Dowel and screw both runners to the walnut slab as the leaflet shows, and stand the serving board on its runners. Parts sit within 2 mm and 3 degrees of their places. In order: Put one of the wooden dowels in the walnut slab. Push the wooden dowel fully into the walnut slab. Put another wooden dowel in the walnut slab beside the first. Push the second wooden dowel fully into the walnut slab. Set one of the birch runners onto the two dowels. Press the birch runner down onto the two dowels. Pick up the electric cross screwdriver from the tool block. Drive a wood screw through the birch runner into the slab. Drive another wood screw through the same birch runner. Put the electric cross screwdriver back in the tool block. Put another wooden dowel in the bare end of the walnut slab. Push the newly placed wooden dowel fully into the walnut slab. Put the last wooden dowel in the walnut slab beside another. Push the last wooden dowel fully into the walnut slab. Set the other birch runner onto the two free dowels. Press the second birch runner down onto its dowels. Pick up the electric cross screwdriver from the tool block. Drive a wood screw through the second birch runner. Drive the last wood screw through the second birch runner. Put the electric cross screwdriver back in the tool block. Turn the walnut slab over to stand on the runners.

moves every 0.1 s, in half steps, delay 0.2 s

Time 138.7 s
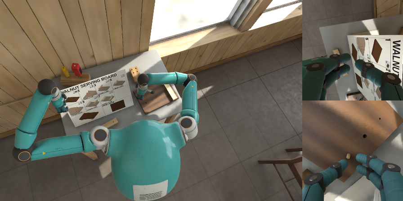C567 R511821394500600500465500406014t500482648i512514647m488514647e584775399 L405760345500600500480500598008t500513645i512488647m488488647e381735282

R498488594502536506500
R494490593504536506500
R484490591504536506500
R474490588502536506500
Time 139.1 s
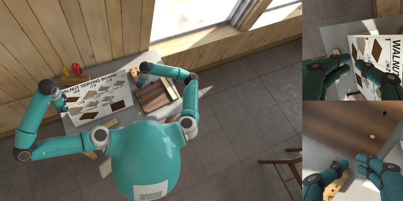C567 R511816410497600501445499416013t500484646i512514647m488514647e585772399 L405760345500600500480500598008t500513645i512488647m488488647e382735282

R463488583502536506500
R455490579504536506500
R447490578504536506500e428480503
R443492574502536506500e418476499
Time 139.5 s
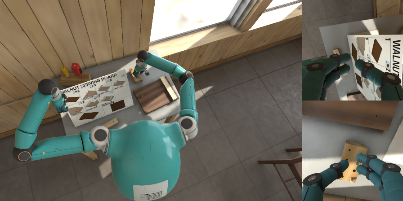C567 R504814432493600503422497437013t500484646i512514647m488514647e577770401 L405760345500600500480500598008t500513645i512488647m488488647e382735282

R450500561502530506500
R463516545504522504500
R480528525504512502500
R493534509
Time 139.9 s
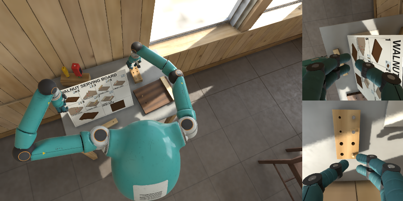C567 R493813446490599505409494458013t500484646i512514647m488514647e560766400 L405760345500600500480500598008t500513645i512488647m488488647e382735282

R498524502
hold
hold
R500502498
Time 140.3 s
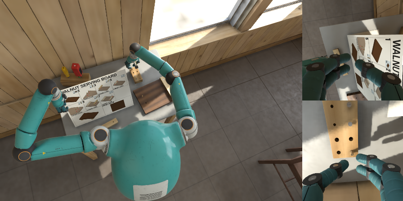C567 R491819449490599507408494461013t500484646i512514647m488514647e556768399 L405760345500600500480500598008t500513645i512488647m488488647e382735282

hold
R500510498
R500518498
R500522498
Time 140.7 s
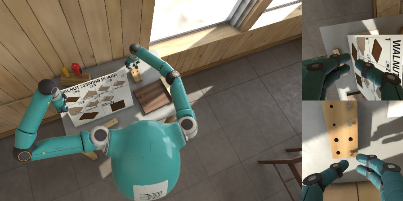C567 R491819448490599507408494461013t500484646i512514647m488514647e556768399 L405760345500600500480500598008t500513645i512488647m488488647e382735282

R500520500
R500520500
R500518500
R500512500
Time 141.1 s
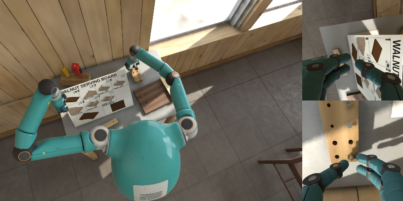C567 R491824448490599507408494461013t500484646i512514647m488514647e556771399 L405760345500600500480500598008t500513645i512488647m488488647e382735282

hold
hold
hold
hold
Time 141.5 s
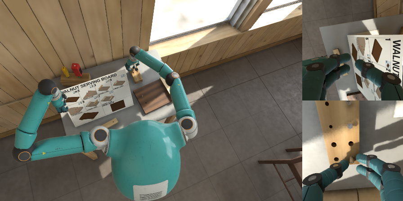C567 R491826448490599507408494461012t500484646i512514647m488514647e556772399 L405760345500600500480500598008t500513645i512488647m488488647e382735282

hold
Ri500500499
R498500500
R498500502
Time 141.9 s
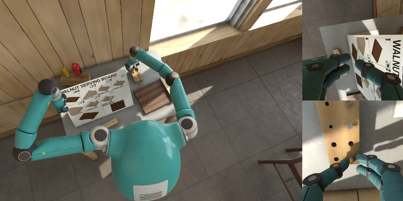C567 R491826448490599507408494461012t500484646i512514647m488514647e556772399 L405760345500600500480500598008t500513645i512488647m488488647e382735282

R500498502
R500498502i500500501
hold
hold
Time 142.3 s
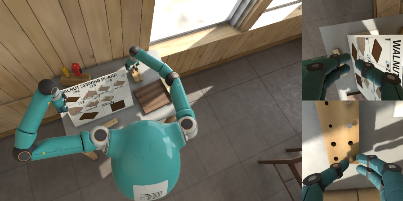C567 R491825448490599507408494461012t500485646i512514646m488514647e556772399 L405760345500600500480500598008t500513645i512488647m488488647e382735282

hold
Rt500505500i500494500m500495500
hold
Rt500505500i500494500m500495500
Rt500505500i500494500m500495500
Rt500505500i500494500m500495500
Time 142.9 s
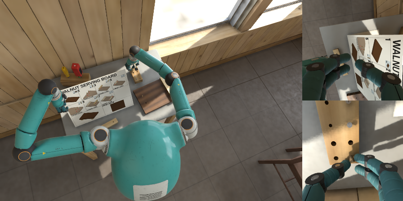C567 R490825448490599507408494461004t500489646i512510647m488510647e556772399 L405760345500600500480500598008t500513645i512488647m488488647e382735282

Rt500502499i500497499m500499500
Rt500504497i500495497m500498498
hold
Rt500506498i500493498m500497499
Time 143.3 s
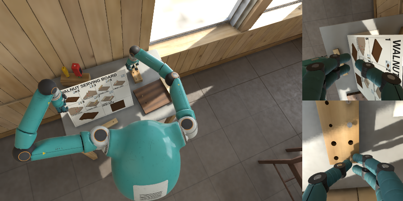C567 R490825448490599507408494461000t500490646i512508648m488506647e556772399 L405760345500600500480500598008t500513645i512488647m488488647e382735282

Ri500493498
hold
hold
hold
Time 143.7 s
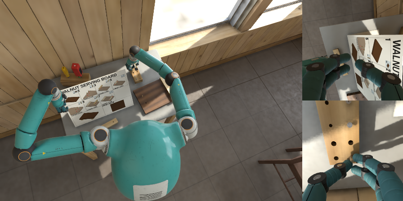C567 R491825448490599507408494461000t500491645i512508648m488504645e556772399 L405760345500600500480500598008t500513645i512488647m488488647e382735282

R500488500
R500474500
R500468500
R500474500
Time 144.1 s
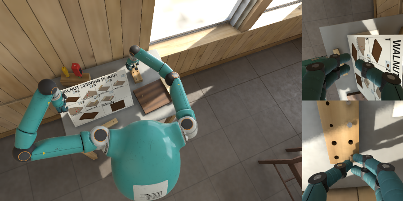C567 R491824448490599507408494461000t500492646i512508648m488504645e556771399 L405760345500600500480500598008t500513645i512488647m488488647e382735282

R500484500
hold
hold
hold
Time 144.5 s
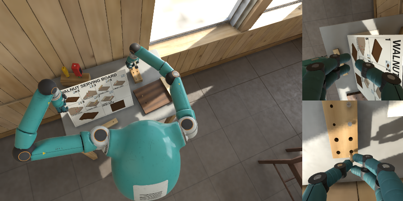C567 R491819448490599507408494461000t500492646i512508648m488504645e556768399 L405760345500600500480500598008t500513645i512488647m488488647e382735282

R502482494500502500500t500505498i500492497m500499500
R505466484
R517470457i500491496
R529484430e573504507
R537494415m500499499e578510503
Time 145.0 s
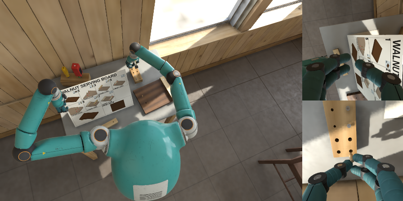C567 R491816447490599507408494462000t500492646i512508648m488503646e558767400 L405760345500600500480500598008t500513645i512488647m488488647e382735282

R536502411498500500500i500492497e572514499
R536504407
R538504407
R538502409
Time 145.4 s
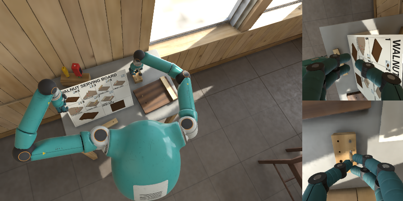C567 R497812432490599509408494462000t500492646i512508648m488503645e574769401 L405760345500600500480500598008t500513645i512488647m488488647e382735282

R538504409496500500500
R536502409
R536502407
R538502409
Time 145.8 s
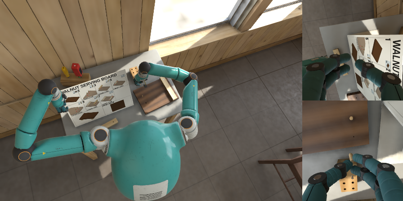C567 R507813410490599508408494462000t500492646i512508648m488503645e585772399 L405760345500600500480500598008t500513645i512488647m488488647e382735282

R536504413
R527516430
R519528451
R512534473
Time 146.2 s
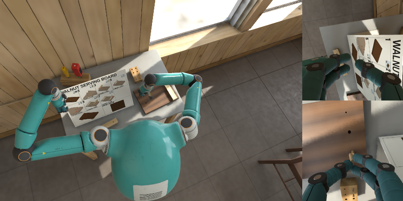C567 R514813393490599508408494462000t500492646i512508648m488503645e593774397 L405760345500600500480500598008t500513645i512488647m488488647e382735282

R505534490
R500520498
R498506500
hold
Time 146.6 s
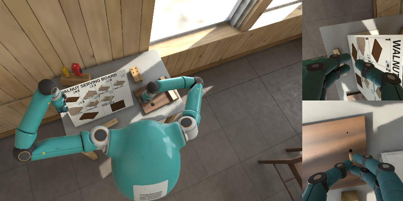C567 R518819384490599508408494462000t500492646i512508648m488503645e595779396 L405760345500600500480500598008t500513645i512488647m488488647e382735282

hold
R502506502494500504500
R502512506490500507500
R502514506492500507500
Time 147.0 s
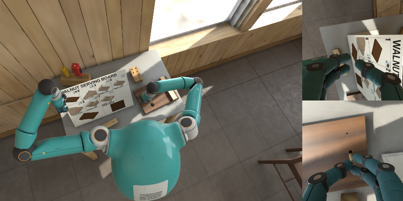C567 R518821383491599508408494462000t500492646i512508648m488503645e595779396 L405760345500600500480500598008t500513645i512488647m488488647e382735282

R500512502494500504500
R500510500496500502500
R500510500
R500512500
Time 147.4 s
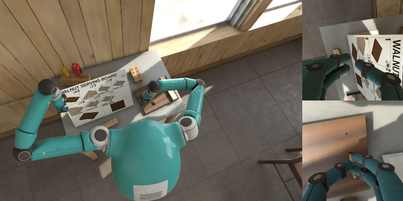C567 R518824384486599501408487463000t500492646i512508648m488503645e599782394 L405760345500600500480500598008t500513645i512488647m488488647e382735282

R500510500
R500506500
hold
hold
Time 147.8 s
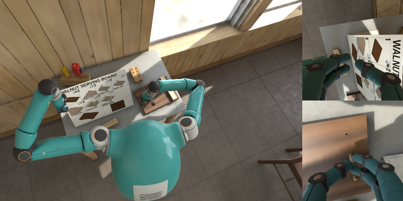C567 R518826384486599501408487463000t500492646i512508648m488503645e599783393 L405760345500600500480500598008t500513645i512488647m488488647e382735282

R500500500
hold
hold
hold
R500500500
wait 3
Rt500503499i500494497
Rt500501500i500498499
Rt500499500i500501500m500501500
Rt500498500i500502500m500503500
Rt500496500i500503500m500504500
Rt500495500i500505500m500506501
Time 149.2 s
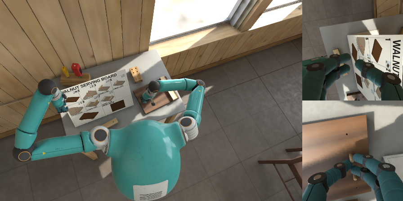C567 R518825384486599501408487463000t500491646i512509648m488503645e599783393 L405760345500600500480500598008t500513645i512488647m488488647e382735282

Rt500494499i500506499m500508501
Rt500497499i500504499m500507501
Rm500505501
Ri500500499m500503501
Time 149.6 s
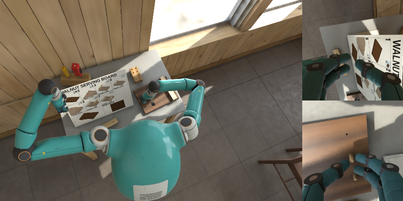C567 R518825384486599501408487463010t500485646i512514647m488510646e599783393 L405760345500600500480500598008t500513645i512488647m488488647e382735282

R500498500500500498500i500499500
R500494500499500492500
R498488500499500484500
R492482497499500482500e453466521
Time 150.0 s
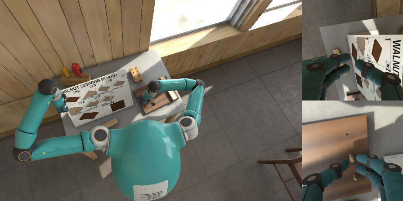C567 R519825384487599501408489463012t500484645i512515647m488514647e599783393 L405760345500600500480500598008t500513645i512488647m488488647e382735282

R487484491499502484500e453456521
R483496487499500490500e463474514
R483508487
R491516491
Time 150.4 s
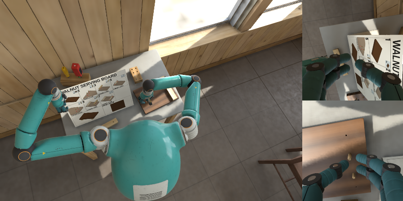C567 R517822383499600500407500463012t500484645i512514647m488514647e591776397 L405760345500600500480500598008t500513645i512488647m488488647e382735282

R498520496
R500524496
R498526496t500501501
R498528496
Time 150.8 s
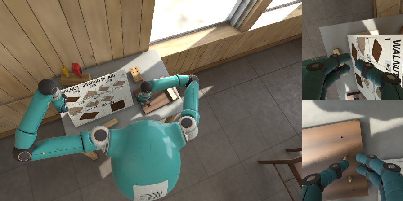C567 R515824382500600501407501463013t500484645i512514647m488514647e587776398 L405760345500600500480500598008t500513645i512488647m488488647e382735282

R498532496
R498536496t500500502
R498538496496500502500
Rt500500503
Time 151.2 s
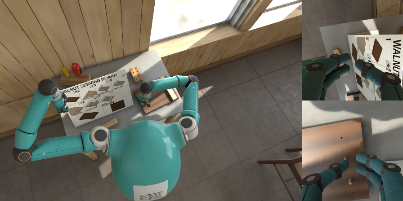C567 R515826382501600502407502463012t500485644i512514647m488514647e587778398 L405760345500600500480500598008t500513645i512488647m488488647e382735282

hold
hold
R496512496t500492504i500506500m500507500
R494488494t500481504i500515500m500515500
R487470489496492504500t500472502i500520500m500520500
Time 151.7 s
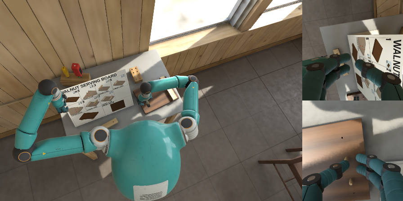C567 R516826382502600502407503463011t500486644i512514647m488514647e587778398 L405760345500600500480500598008t500513645i512488647m488488647e382735282

R479456485498484504500t500478499e479460509
R471466480500474502500t500493498e467452512
R465482478500466500500t500502498e458470509
R462492474498462500500
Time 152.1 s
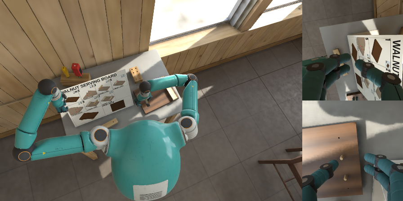C567 R513821379500600500410500457053t500461647i512531647m488531647e584773399 L405760345500600500480500598008t500513645i512488647m488488647e381735282

R460496475500462500500
R460498473500462500500
R458498473500464500500t500501500
R458498473500464500500
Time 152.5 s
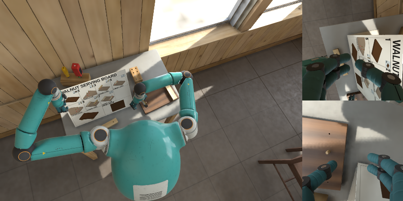C567 R504818374500600500425500434055t500463646i512535647m488535647e574769401 L405760345500600500480500598008t500513645i512488647m488488647e382735282

R460498473500462500500
R460498473500462500500
R460496473500464502500
R458496475500464502500
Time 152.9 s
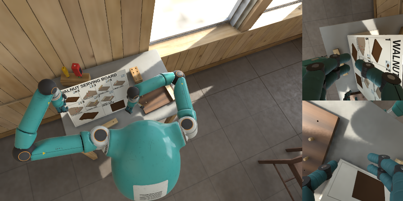C567 R495817368501600500447500415054t500464646i512535647m488535647e562769400 L405760345500600500480500598008t500513645i512488647m488488647e382735282

R458498473500462500500
R460498473500462500500
R460498473500464500500
R460498473500464500500
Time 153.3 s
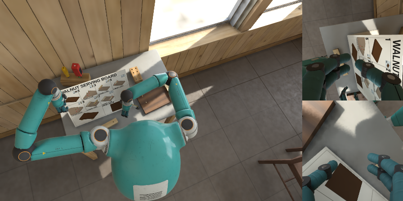C567 R486817362500600500473500404054t500464646i512535647m488535647e551768398 L405760345500600500480500598008t500513645i512488647m488488647e382735282

R458496473500462500500
R458496475500462500500
R460498473500464500500
R460498473500464502500
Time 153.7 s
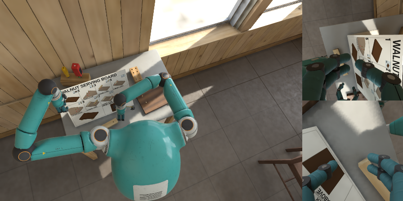C567 R477816355501600500501500400054t500464646i512535647m488535647e540767395 L405760345500600500480500598008t500513645i512488647m488488647e382735282

R458496473500464502500
R460498475500462500500
R462500476500464500500
R469508480500470500500
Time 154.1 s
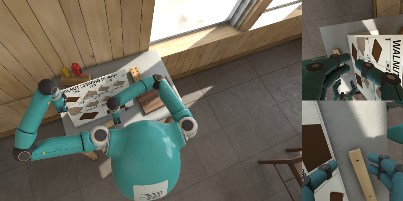C567 R469815350500600500526500403054t500464646i512535647m488535647e530766390 L405760345500600500480500598008t500513645i512488647m488488647e382735282

R477518483500478500500
R487530491500488500500
R494536496
R498524498
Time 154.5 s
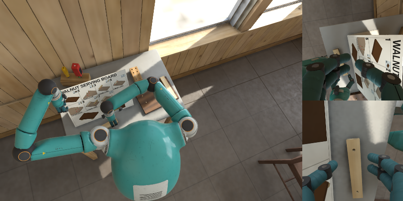C567 R461817345501600500551500414054t500464646i512535647m488535647e523766386 L405760345500600500480500598008t500513645i512488647m488488647e382735282

hold
hold
R500500500
R500502500
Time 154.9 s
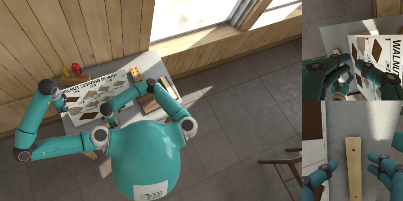C567 R461822344501600500552500415054t500464646i512535647m488535647e523769385 L405760345500600500480500598008t500513645i512488647m488488647e382735282

R500516498
R500530494500498502500
R498536494
R500534496
R500530498
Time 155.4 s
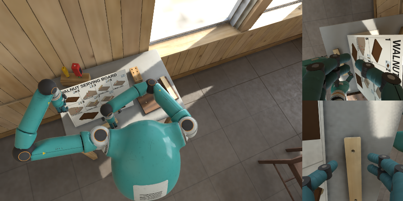C567 R460825343500600500552500415054t500464646i512535647m488535647e523770385 L405760345500600500480500598008t500513645i512488647m488488647e382735282

R500526500
R500516500
hold
hold
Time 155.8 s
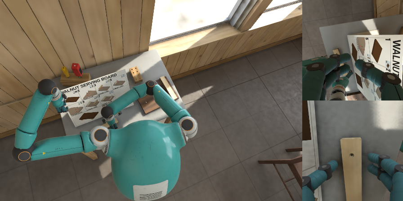C567 R460832343500600500552500415054t500464646i512535647m488535647e523774384 L405760345500600500480500598008t500513645i512488647m488488647e382735282

hold
Rt500505500i500495500m500495500
hold
Rt500505500i500495500m500495500
Rt500505500i500494500m500495500
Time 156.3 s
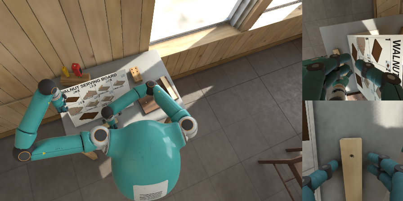C567 R460833343500600500552500415053t500464646i512534647m488534647e523775384 L405760345500600500480500598008t500513645i512488647m488488647e382735282

Rt500505500i500494500m500495500
Rt500505500i500494500m500495500
Rt500505500i500494500m500495500
Rt500505500i500494500m500495500
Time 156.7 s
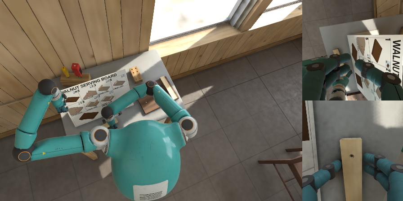C567 R460833343500600500552500415038t500472646i512526647m488527647e523775384 L405760345500600500480500598008t500513645i512488647m488488647e382735282

Rt500505500i500494500m500495500
Rt500500499i500499500m500495500
Rt500508498i500494498m500495499
Rt500521492i500484494m500486495
Rt500533485i500475490m500477491
Rt500534483i500473489m500475489
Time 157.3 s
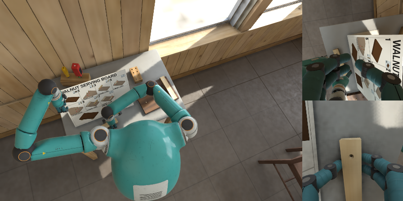C567 R460833343500600500552500415031t500474646i512523647m488522647e523775384 L405760345500600500480500598008t500513645i512488647m488488647e382735282

Ri500473488m500474489
hold
Ri500472488
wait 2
R504480502 L516500497500508500500
R508460503500502500500e505472510 L536500494500516500500e504490502
